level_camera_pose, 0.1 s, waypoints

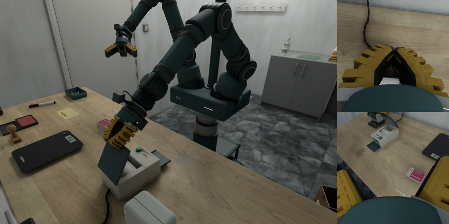R -220 196 949, 6 36 -93, -100 0 -7, 87. L -157 332 463, -58 62 -54, -68 0 73, 0. Camera 511, 0 46 89, 100 0 0
R445549487506536407400500493087 L461583366442562446432500573000

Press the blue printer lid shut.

L465587370447569450431500573000
